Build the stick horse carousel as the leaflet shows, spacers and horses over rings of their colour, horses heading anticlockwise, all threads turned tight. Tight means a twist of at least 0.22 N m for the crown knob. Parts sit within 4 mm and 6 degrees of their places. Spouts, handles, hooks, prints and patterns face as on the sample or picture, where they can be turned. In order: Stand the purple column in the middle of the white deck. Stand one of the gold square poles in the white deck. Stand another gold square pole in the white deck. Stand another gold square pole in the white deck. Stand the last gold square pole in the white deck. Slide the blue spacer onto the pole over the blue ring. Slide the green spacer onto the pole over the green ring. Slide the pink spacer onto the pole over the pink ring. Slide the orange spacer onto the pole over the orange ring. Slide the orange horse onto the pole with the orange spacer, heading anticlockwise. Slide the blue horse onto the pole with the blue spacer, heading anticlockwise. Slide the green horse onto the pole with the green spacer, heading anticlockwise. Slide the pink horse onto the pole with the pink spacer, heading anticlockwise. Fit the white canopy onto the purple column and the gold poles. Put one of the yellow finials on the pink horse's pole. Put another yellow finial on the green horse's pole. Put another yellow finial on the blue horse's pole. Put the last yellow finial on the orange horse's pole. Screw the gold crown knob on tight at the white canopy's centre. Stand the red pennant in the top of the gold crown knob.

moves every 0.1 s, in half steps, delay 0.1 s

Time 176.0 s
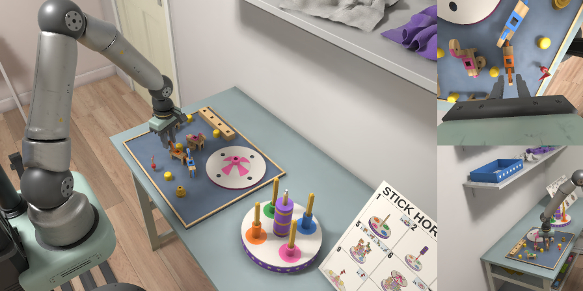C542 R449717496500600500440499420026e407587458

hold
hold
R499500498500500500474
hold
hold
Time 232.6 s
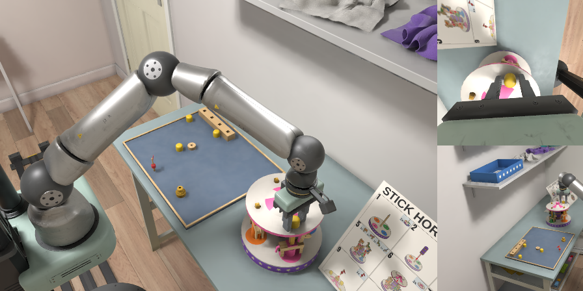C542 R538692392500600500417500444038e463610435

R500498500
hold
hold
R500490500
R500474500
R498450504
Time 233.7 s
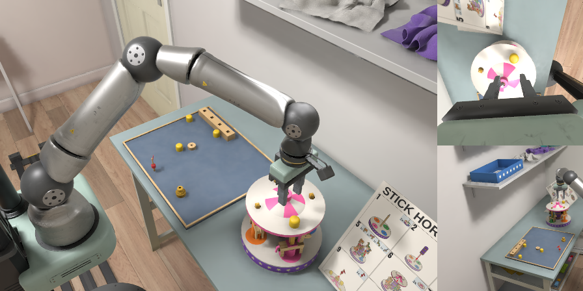C542 R535677403501600500425500434042e455602438

R455512617500460500500e442474546
R456524616501460502500e447482542
R459534613501462502500
R461542612500462500500
R459546610500462500500
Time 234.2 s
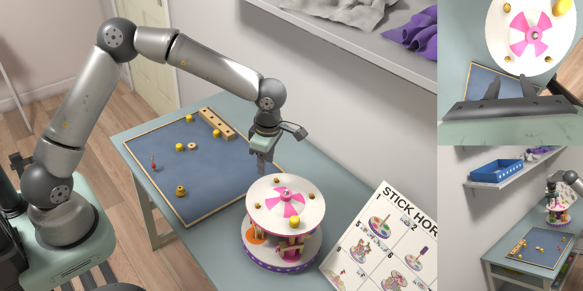C542 R523683434500600500454500411042e440596450

R457548610500462500500
R458548609500464500500e470510539
R459548610500464500500e474516540
R461550609500462500500e477518538
R460548607500462500500e480520535
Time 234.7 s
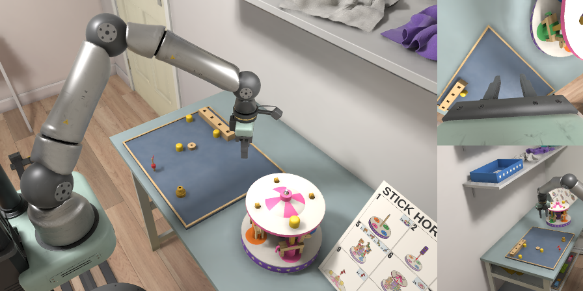C542 R511696464500600500489500401042e430597460

R459548610500464500500e481524537
R459548610501464502500e484528537
R460548607501462502500e485530539
R461548609502462499500
R459548610502464499500
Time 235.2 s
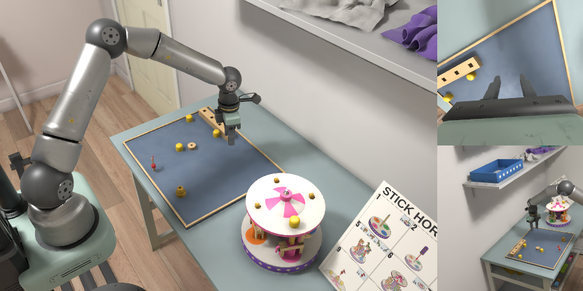C542 R501708491500600500521500402042e426605471

R460546607500464500500
R463540599500466500500
R467532585500470500500
R478520555502480499500
R491510526
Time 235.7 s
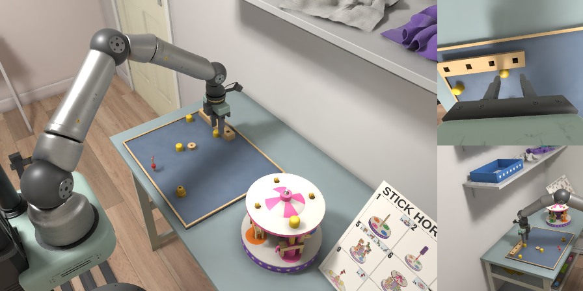C542 R491720519500600500551500414042e423615480

R498504510501498502500
R500500506501498502500
hold
hold
hold
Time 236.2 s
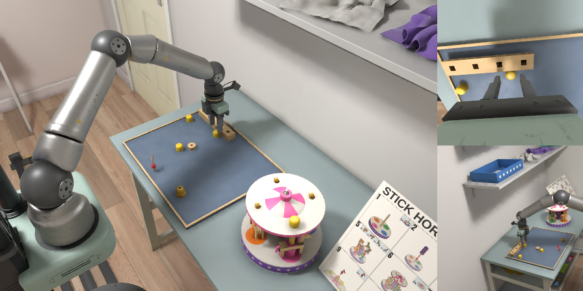C542 R489721523500600501555501417042e423617481

R502508499499500498500e496510508
R502516499
R500528500
R500536500
R500532500
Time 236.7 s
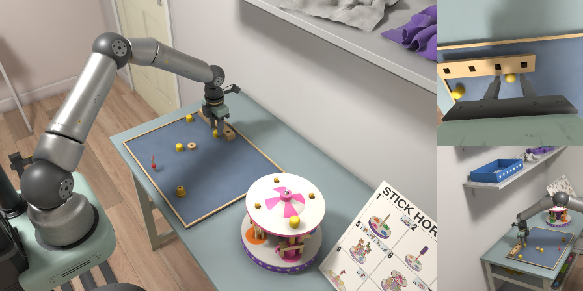C542 R490726523501600500555500417042e423619482

R500520500
R502510499
hold
R500500500
R498500501498500501460
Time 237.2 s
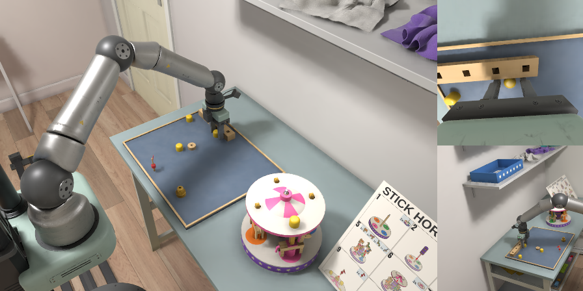C542 R490730523501600500555500417042e424622483

R500500500498500501460
R502500499500500500460
hold
hold
hold
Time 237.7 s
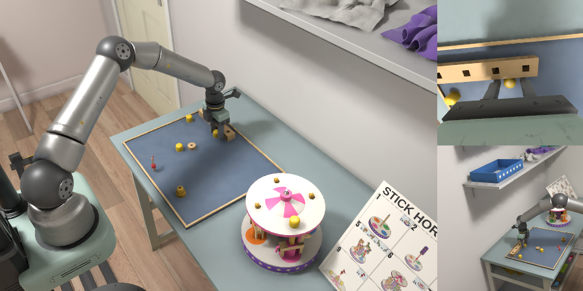C542 R490729523500600500555500417042e424622483

R500500500500500500490
R500500500500500500490
R500500500500500500490
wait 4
R500496500
R500486500
R500468500
R500450497
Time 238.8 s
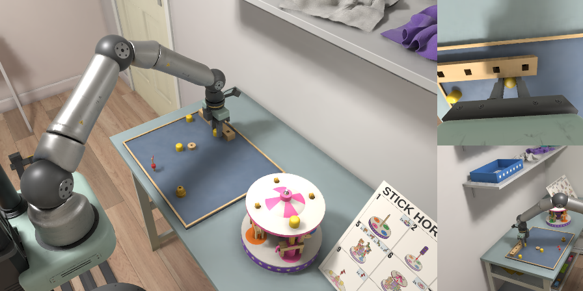C542 R490727523500600500555500417025e424621483

R507436481500496500500
R517428462500490500500
R530426436500486500500e502448462
R537430417498480501500
R539434407498478501500
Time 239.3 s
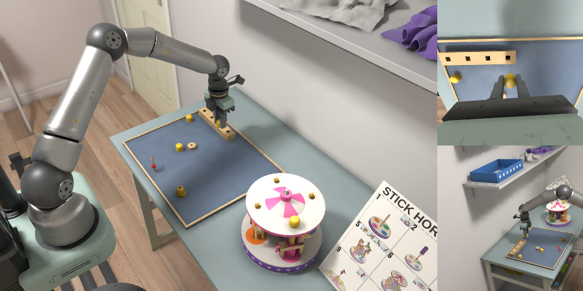C542 R495709512500600500562500422025e423610476

R544436403500478500500
R544436403500478500500
R544438403497476500500
R542440401497476500500e513466450
R544444400500476500500e514472452
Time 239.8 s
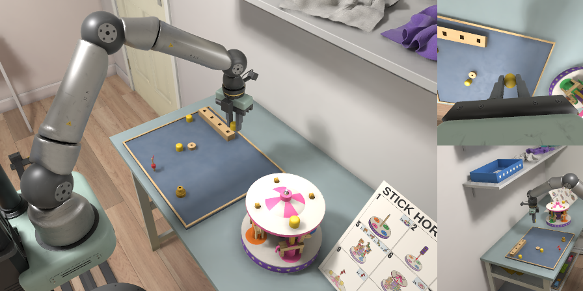C542 R506691485500600499578499438025e428596460

R546460396500476500500
R549478391500476500500
R550492389500474500500
R550504389499474498500
R549510388499474498500
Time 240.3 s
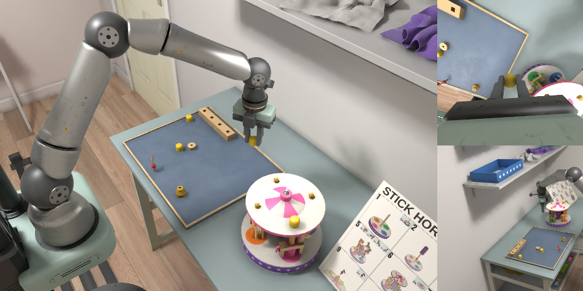C542 R518684459500600500590500456025e435591446

R547510392500474500500e544510463
R544508400500476500500
R537506419499480498500
R523502447499486498500
R511502475
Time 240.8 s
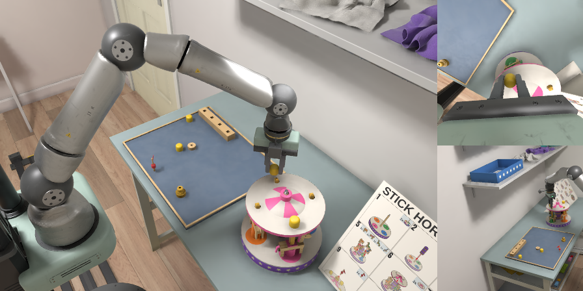C542 R530686431501600500597499477025e446593435

R504502492
R503500497
hold
R500500500
hold
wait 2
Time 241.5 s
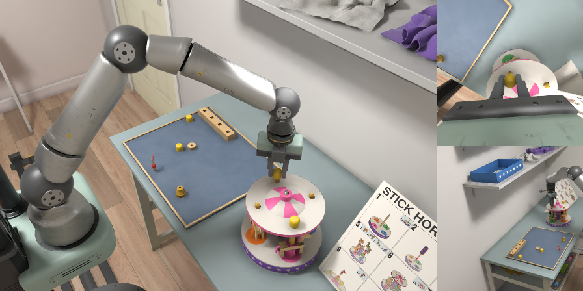C542 R532686428501600500598499480025e448593434

R500508500501498502500
R500516500
R499518498
R499518498
R500516500
R500516500
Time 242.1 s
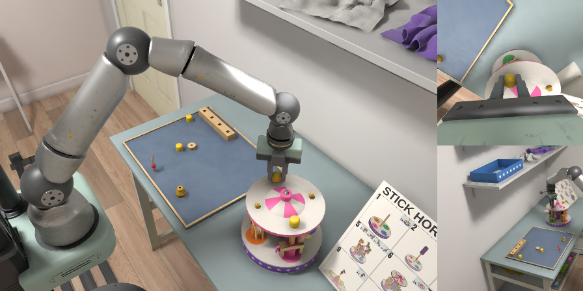C542 R532690427500600500598500481025e449594434

R500512500
hold
hold
hold
R500500500498500501513
hold
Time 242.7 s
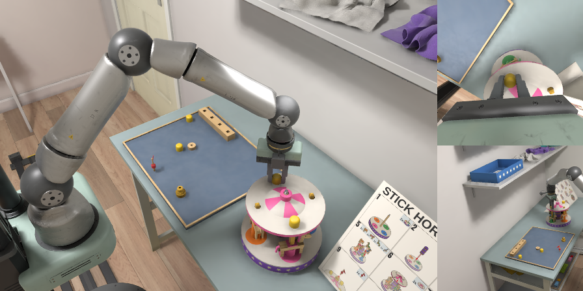C542 R532692427500600500598500481025e450595434

hold
hold
hold
hold
R500488500
R498474501
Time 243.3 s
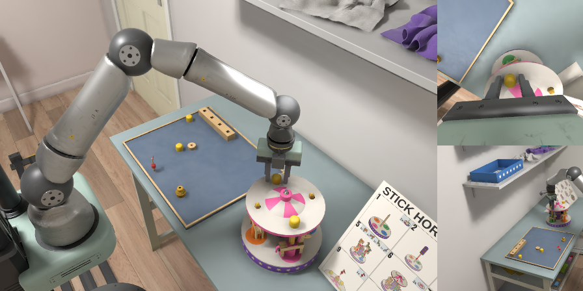C542 R532692427500600500598500481038e450595434

R497460503
R494454508500504500504
R477466525500508500500
R457488545500512500500e458478522
R436506564500518500500e448476531
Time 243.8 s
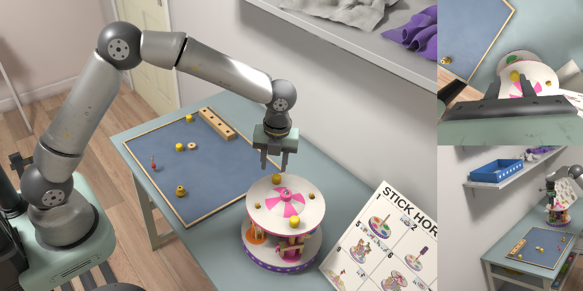C542 R528682431500600500597500477042e445591434

R422516579500524500500e441476532
R416528584500524500500e442482531
R419540584500524500500e451488531
R421546583501524502500e457494533
R421548580501524502500
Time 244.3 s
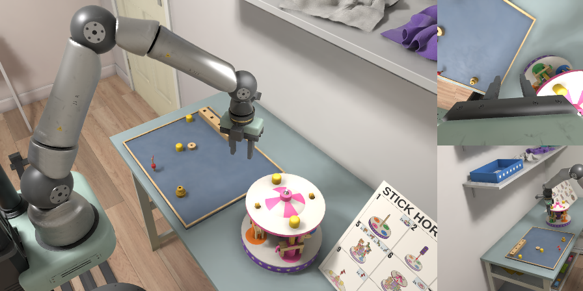C542 R507690453500600500590499456042e430586442

R421550580500522500500
R421550580500522500500
R419550581501524502500
R422550581501524502500
R422550581500522500500e462520551
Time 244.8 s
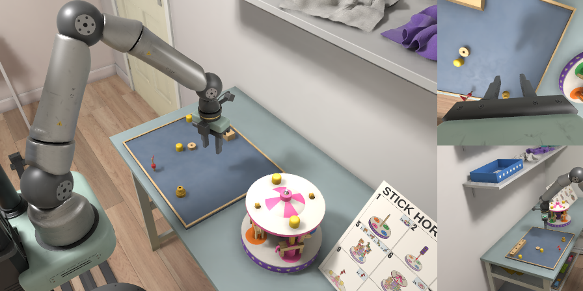C542 R485703475500600500578500437042e420586452

R421552580500522500500e459524553
R421550580500524500500e459526550
R422548579501524502500e459528548
R429542573501520502500
R438534563500516500500
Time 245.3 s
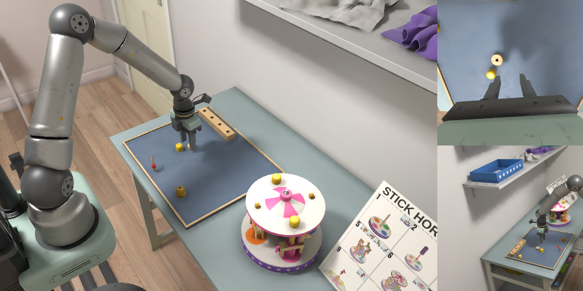C542 R466716495500600500563500423042e408593466

R460522542500512500500
R480510520
R494504505501502502500
R497502503
hold
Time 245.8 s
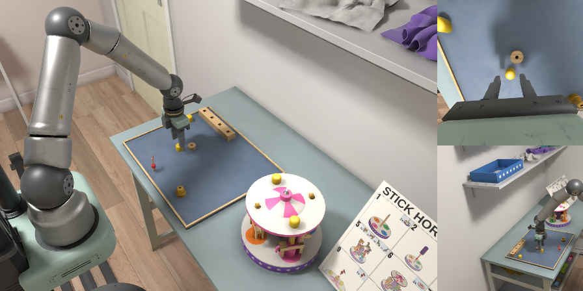C542 R456721504500600500556500417042e403597471

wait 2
R500506500
R500514500500502497500
R502528499
R500536500
R501530502
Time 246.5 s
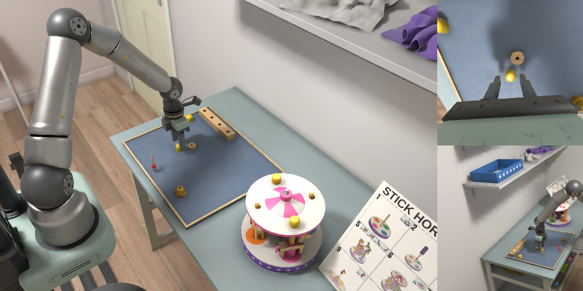C542 R456724505501600500555500417042e404599473

R500518500
R500508500
R500504500
hold
hold
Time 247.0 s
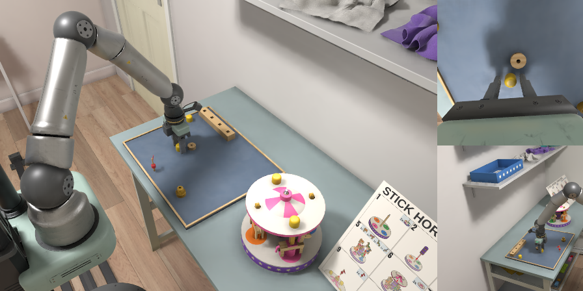C542 R456729505501600500555500417042e405601475

R500500500500500500460
hold
hold
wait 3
R500496500
R503490497
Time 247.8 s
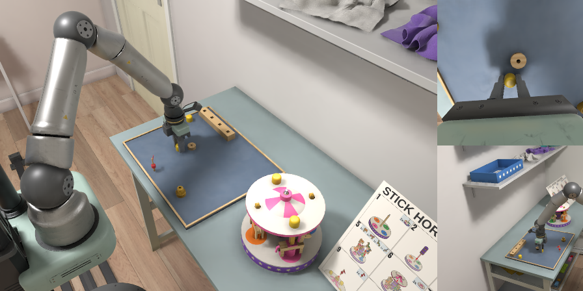C542 R456729505501600500555500417024e405601475

R511476488
R523462478500502500500
R545448457500504500500
R568440438500506500500e523470462
R580438424498506501500e529472460
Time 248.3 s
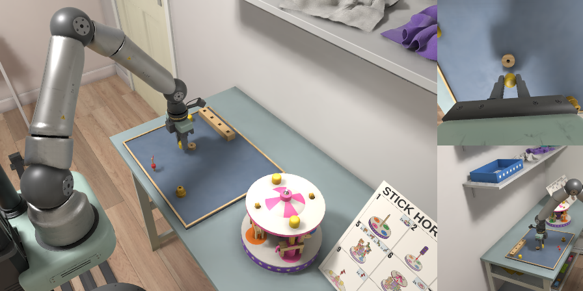C542 R460723501501600500555500416024e407596470

R582442423498506501500e532476460
R582442423500506500500e535478460
R582442423500506500500e534480463
R585444421500506500500e537486466
R585450421499506498500e537494469
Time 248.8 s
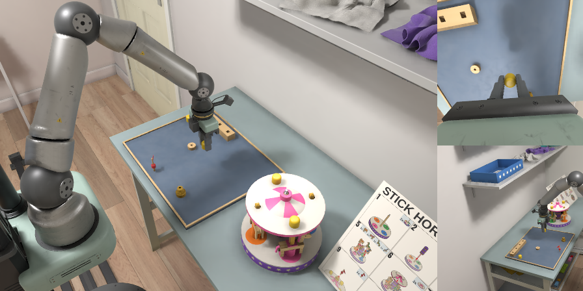C542 R484705479500600500549500413024e416589459

R583452419499508498500e541498471
R585452418500508500500e545502473
R586454419500506500500e549506474
R586456419500506500500e550510476
R586458419499506498500e555516475
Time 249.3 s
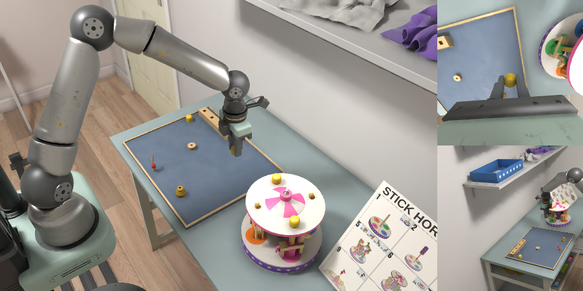C542 R507691456500600500543500410024e428589451

R588462418499506498500e559522474
R588474415500508500500e569530473
R591488413502508499500e576538470
R594502413502506499500e581548466
R591512415499506498500
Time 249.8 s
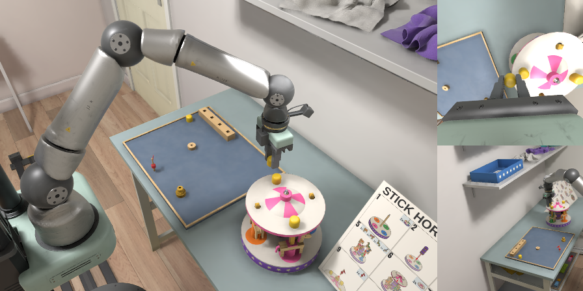C542 R529683436500600500538500407024e446596443

R582514423499506498500
R569512433502506499500
R546508456
R522506479499502498500
R508502494
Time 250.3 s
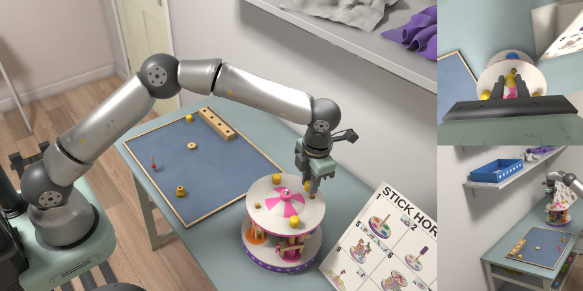C542 R551685415500600500533500405024e464610432

hold
R502500499
hold
hold
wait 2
R500506500501500502500
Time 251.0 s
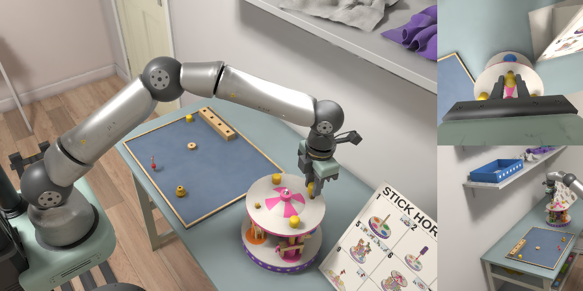C542 R553686413501600500532499405024e465611432

R500512500
R500516500
R500516500
R500514500
R500514500
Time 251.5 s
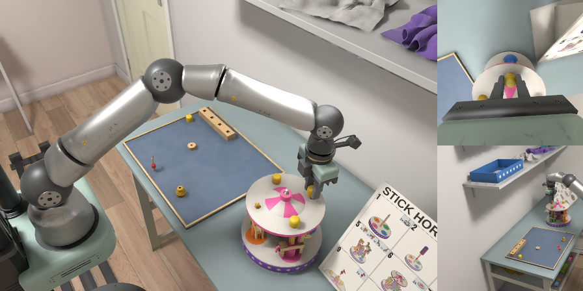C542 R553689413500600500532500405024e466612431

R500514500
R500514500
hold
R500504500
hold
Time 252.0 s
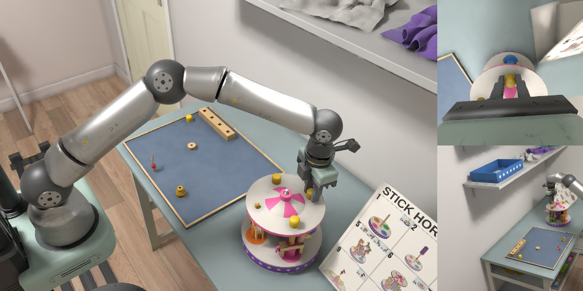C542 R553692413500600500532500405024e466613432

hold
R500502500500500500514
R500500500
hold
hold
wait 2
